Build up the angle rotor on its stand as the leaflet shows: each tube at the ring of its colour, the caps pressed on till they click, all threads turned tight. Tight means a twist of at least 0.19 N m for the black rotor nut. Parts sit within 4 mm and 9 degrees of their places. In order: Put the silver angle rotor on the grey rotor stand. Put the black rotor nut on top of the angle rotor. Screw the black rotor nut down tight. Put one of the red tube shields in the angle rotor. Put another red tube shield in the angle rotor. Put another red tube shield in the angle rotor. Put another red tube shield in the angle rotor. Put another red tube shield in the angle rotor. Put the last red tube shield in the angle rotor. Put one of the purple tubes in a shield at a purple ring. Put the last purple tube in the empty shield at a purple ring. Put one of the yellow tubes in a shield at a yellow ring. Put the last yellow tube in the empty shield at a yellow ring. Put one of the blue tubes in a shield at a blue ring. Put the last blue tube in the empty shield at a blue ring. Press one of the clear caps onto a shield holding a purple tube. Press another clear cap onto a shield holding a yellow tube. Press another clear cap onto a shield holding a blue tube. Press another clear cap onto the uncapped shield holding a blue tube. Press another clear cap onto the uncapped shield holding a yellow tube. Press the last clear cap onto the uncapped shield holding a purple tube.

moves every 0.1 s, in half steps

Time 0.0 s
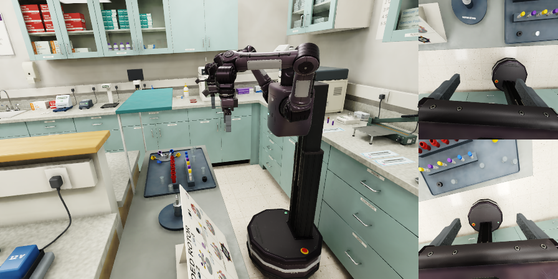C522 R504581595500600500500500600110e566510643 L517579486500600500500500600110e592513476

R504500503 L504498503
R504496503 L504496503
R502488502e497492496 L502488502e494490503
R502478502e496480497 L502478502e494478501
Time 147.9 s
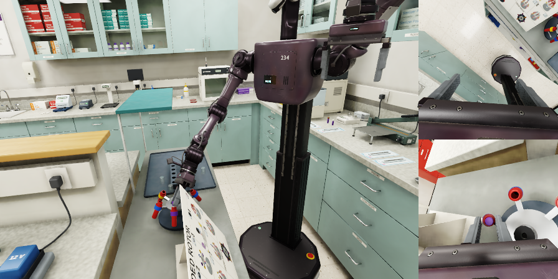C522 R458643439460570441461545580027e510581554 L589523400500600500429500570110e649456446

hold
R502474518
R501448536e488498543
R500436561502504500500e488496561
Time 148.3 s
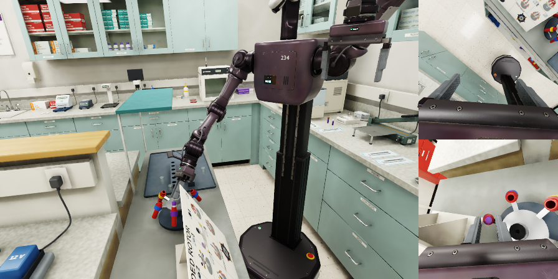C522 R458636444460570441462545581027e509581560 L589523400500600500429500570110e649456446

R501436581504508501500e494496570
R501450597508510499500e502496575
R502468605510514499500e506494574
R501484609512518500500e508490572
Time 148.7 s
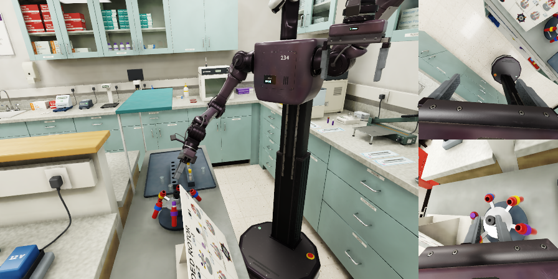C522 R459626465455574450469540586027e509580577 L589523400500600500429500570110e649456446

R501496611514518500500
R501506613514520500500
R502514615514522500500
R502516615516522500500
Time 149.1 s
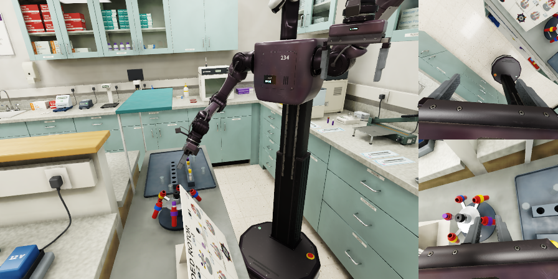C522 R459628490449579465483530594027e512576594 L589523400500600500429500570110e649456446

R503518613516520500500
R502520615516522500500e508466558
R504518616516522500500e507464555
R505516614516522500500e511464552
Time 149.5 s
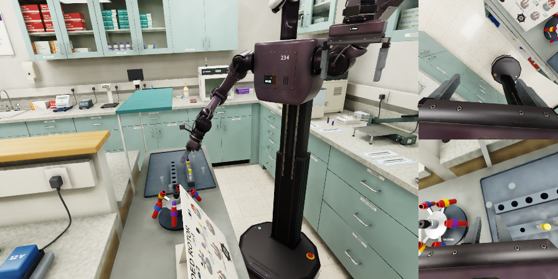C522 R460632515445582483498519598027e514568607 L589523400500600500429500570110e649456446

R505518614514522500500e514464548
R505520612514522500500e514464544
R505520612516522500500e513464540
R505522612516520500500
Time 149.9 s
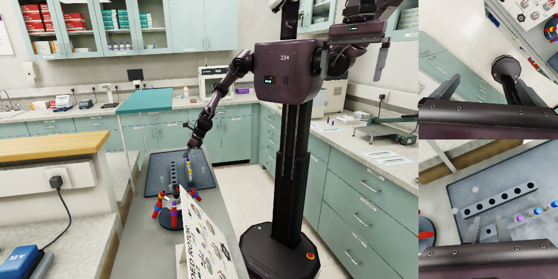C522 R461636540444583502514508599027e518560618 L589523400500600500429500570110e649456446

R506526606514520500500
R505530581512516500500
R504532557508510501500
R504520529504506501500
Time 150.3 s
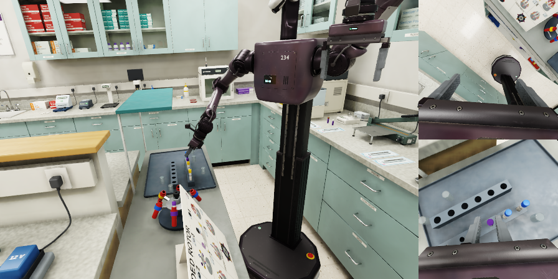C522 R461643556444582513524501597027e519554623 L589523400500600500429500570110e649456446

R503504508502502500500
R502498500
hold
hold
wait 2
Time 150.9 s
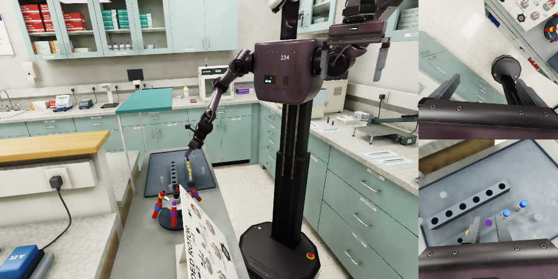C522 R461643556444582514525500597027e518554623 L589523400500600500429500570110e649456446

R504500499
hold
hold
hold
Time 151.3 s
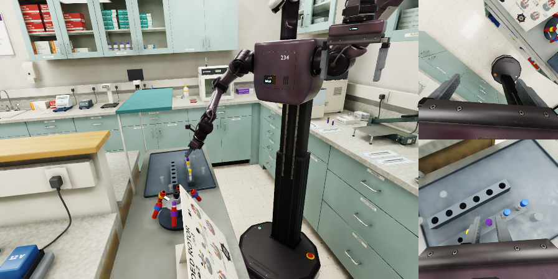C522 R462643556444582514525500597027e518554623 L589523400500600500429500570110e649456446

R500514500
R500530500
R500534502
R502528502
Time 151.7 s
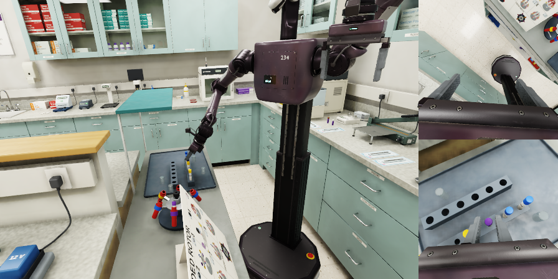C522 R461649556444582514525500597027e516555621 L589523400500600500429500570110e649456446

R502518500
R502508500
hold
hold
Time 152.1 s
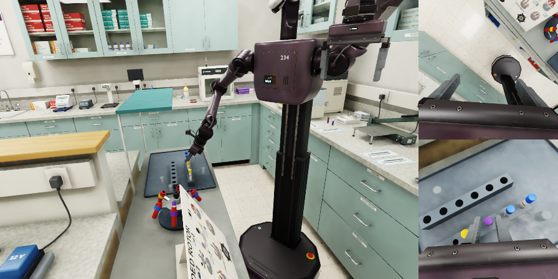C522 R461651555444582514525500597027e516556620 L589523400500600500429500570110e649456446

R504498503500500500481
hold
hold
hold
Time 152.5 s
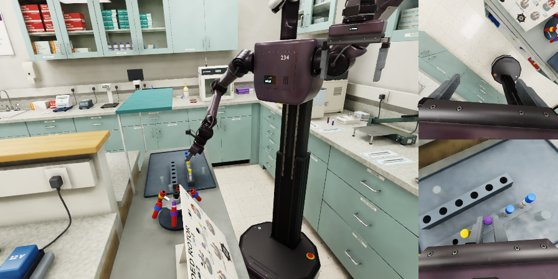C522 R461651556444582514525500597015e516556620 L589523400500600500429500570110e649456446

hold
hold
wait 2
R502478500
R502456500e506486513
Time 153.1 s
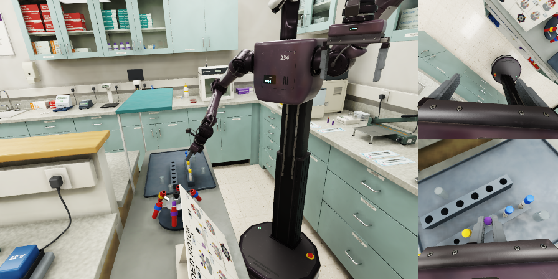C522 R462648555445582514525500597014e516556620 L589523400500600500429500570110e649456446

R502450500
R499450496
R485450476504498499500
R468452453508494499500
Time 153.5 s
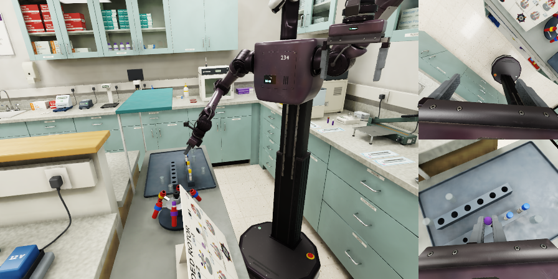C522 R459637552445582515523498597014e521556622 L589523400500600500429500570110e649456446

R453460433510492499500
R444470420512490498500
R443478414515490496500
R445482412514490498500
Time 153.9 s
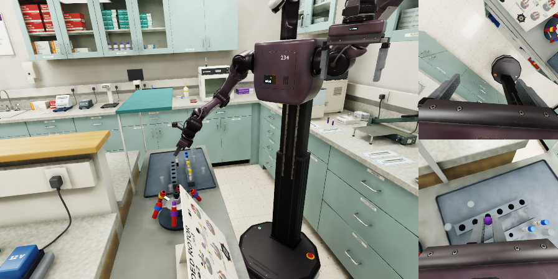C522 R447631534445582519516487598014e518572606 L588523400500600500429500570110e649456446

R452484411512490498500
R460484410512488498500
R471482405514488498500
R481482403514488498500
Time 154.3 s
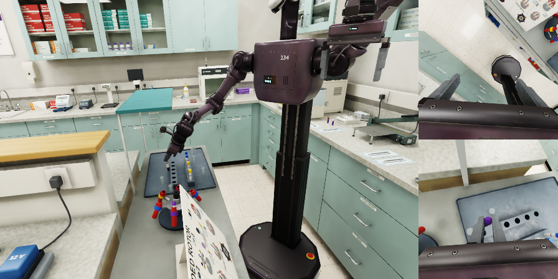C522 R439629516445580523508477597014e507577584 L589523400500600500429500570110e649456446

R497482401515488496500
R512482399515488496500
R526484401514488498500
R537484406514488498500
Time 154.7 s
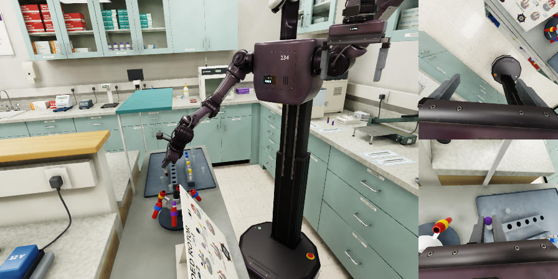C522 R441625490445578528498464593014e500575562 L589523400500600500429500570110e649456446

R546484411514488498500
R552486412512490498500
R556490413513490496500
R554494418513490496500
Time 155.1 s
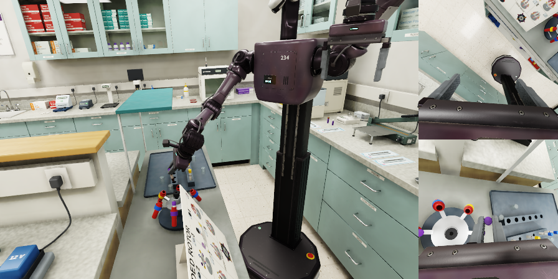C522 R453623470444576532489455588014e502572543 L589523400500600500429500570110e649456447

R545504439510492497500
R531514462506494499500
R516510484502496498500
hold
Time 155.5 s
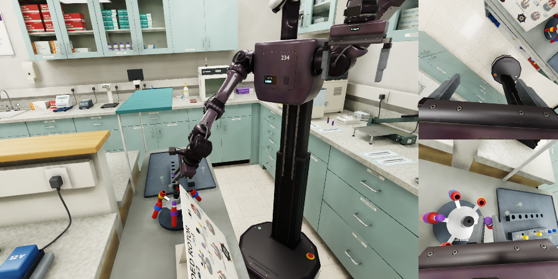C522 R458625462444575534485451586014e505570532 L589523400500600500429500570110e649456447

hold
hold
hold
hold
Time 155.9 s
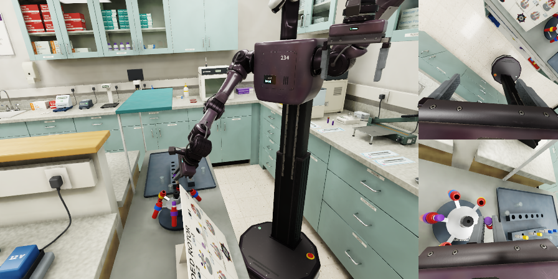C522 R458625463444576534485451586014e505570532 L589523400500600500429500570110e649456447

R501506506
R501512510
R500516514
R500518516
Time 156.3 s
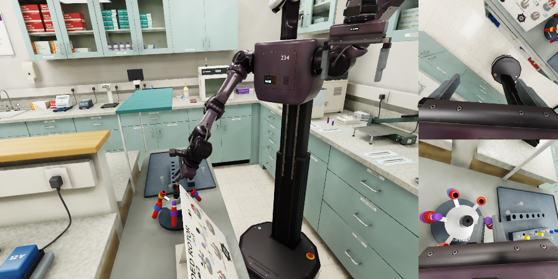C522 R458628464444576534485451586014e505570533 L589523400500600500429500570110e649456447

R499524520
R499528520
R501532522
R501536524
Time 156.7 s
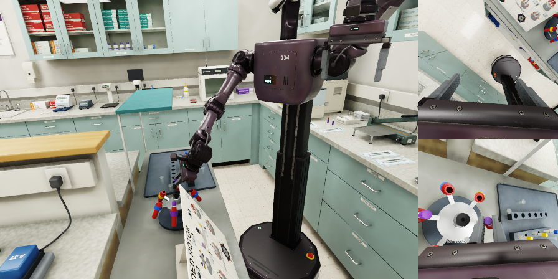C522 R458635468444576534485451586014e505572536 L589523400500600500429500570110e649456446

R500538526
R501536524
R501528520
R500520516500500500513
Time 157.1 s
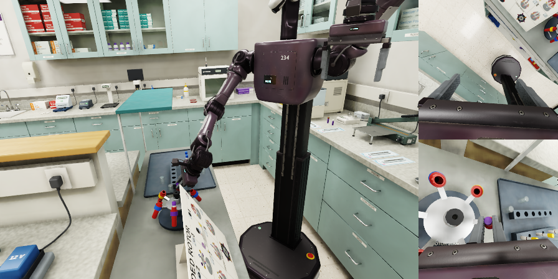C522 R458642473444576534485451586014e505573539 L589523400500600500429500570110e649456446

R501510510
hold
hold
hold
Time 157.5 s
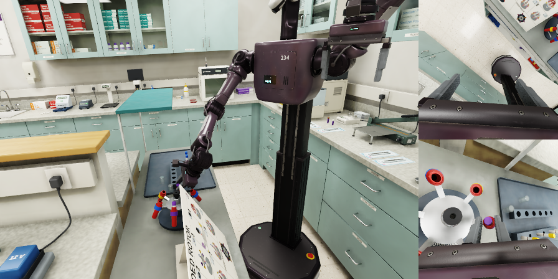C522 R458643473444576534485451586024e505574539 L589523400500600500429500570110e649456446

hold
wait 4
R499498506
hold
hold
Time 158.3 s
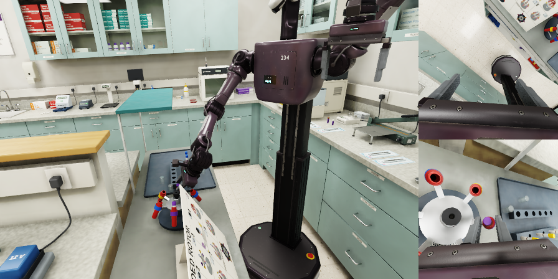C522 R458643473444576534485451586027e505574540 L589523400500600500429500570110e649456446

hold
R499476490
R502454484498498500500
R509448509488496498500
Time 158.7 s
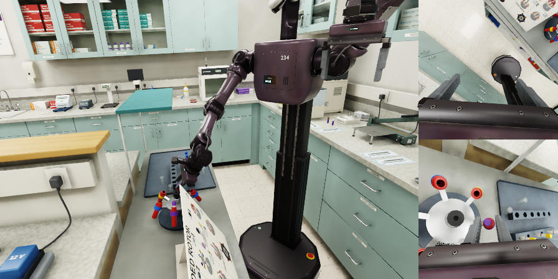C522 R458638471444576533485451586027e505573539 L589523400500600500429500570110e649456446

R514456548478494497500
R514474577474492498500
R516494593474490498500
R515510597474490498500
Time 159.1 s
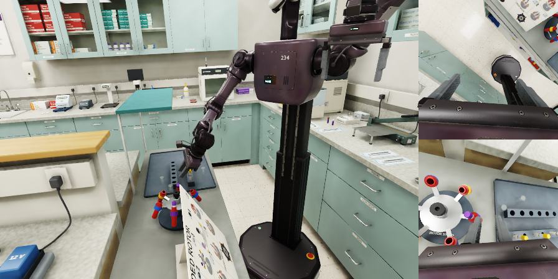C522 R462632485444581515478468592027e505579566 L589523400500600500429500570110e649456447

R516514593474492498500e503482626
R516518591476492499500
R516520589476492499500
R516522587476492497500
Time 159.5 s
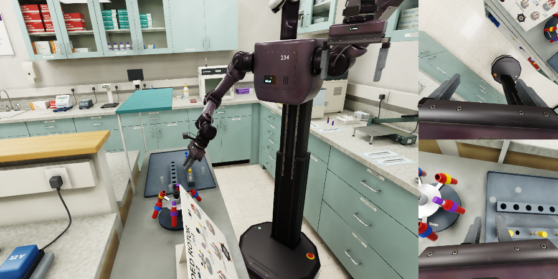C522 R465636505444583495472487595027e503569594 L589523400500600500429500570110e649456446

R517524583478492497500
R513530566484494498500
R508530544488496500500
R505520521
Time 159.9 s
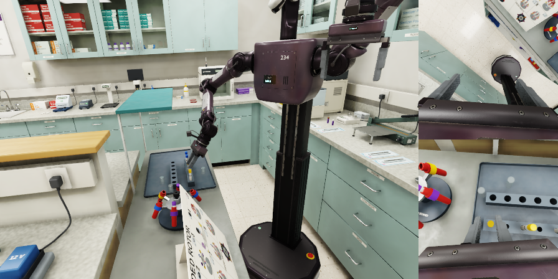C522 R468642519446582482468500595027e498553608 L589523401500600500429500570110e649456446

hold
hold
hold
hold
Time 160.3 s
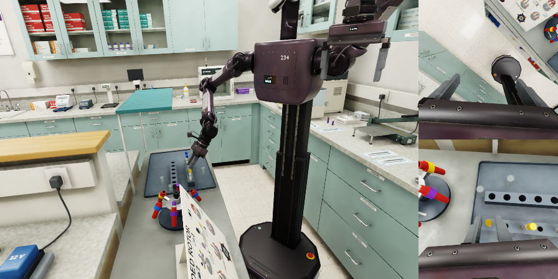C522 R468643520446582481467500595027e498552608 L589523400500600500429500570110e649456446

hold
R502514502
R502530502
R504534501
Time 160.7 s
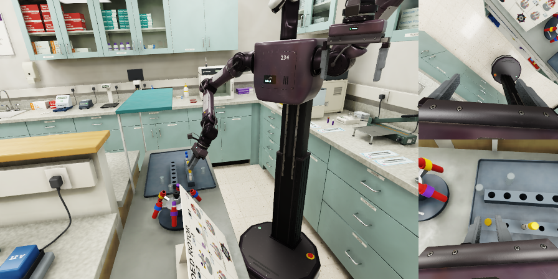C522 R468646520446582481467500595027e499554608 L589523400500600500429500570110e649456446

R502530500
R502518500
R502508500
R504502503
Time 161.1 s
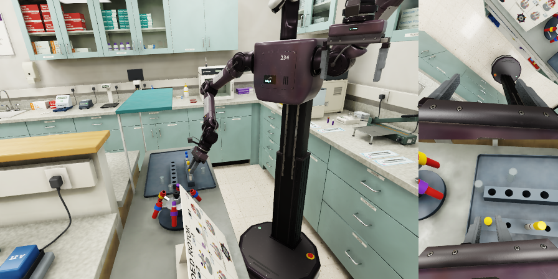C522 R468651520445582481467500595027e500557606 L589523400500600500429500570110e649456446

hold
hold
R502500502500500500480
hold
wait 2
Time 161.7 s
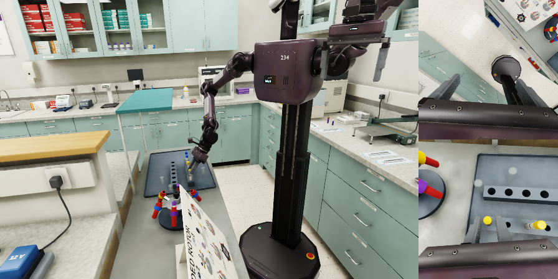C522 R468651520446582481467500595026e500557606 L589523400500600500429500570110e649456446

R502498500
hold
hold
hold
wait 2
